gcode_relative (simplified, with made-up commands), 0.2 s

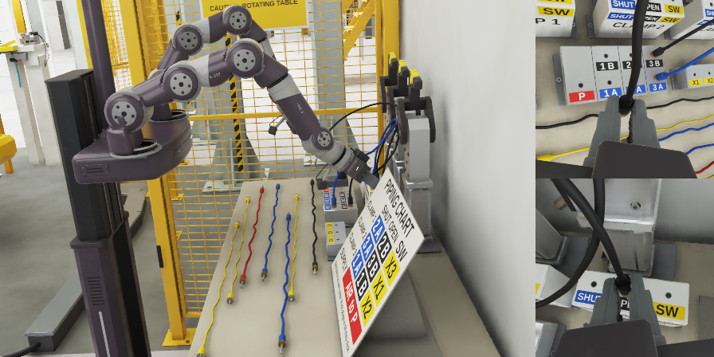R 685 -119 178, 70 22 -67, 31 -95 0, 13. L 524 195 201, 47 -40 -79, -30 -91 29, 13. Base. Camera 521 -1586 702, -8 95 -31, 99 6 -8

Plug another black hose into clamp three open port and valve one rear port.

T1 G91 G1 X5.5 Y2.0 Z-1.2 A1.4 B-3.2 C0.0 S0.2
T2 G91 G1 X0.0 Y0.0 Z0.0 A0.0 B0.0 C0.0 S0.0
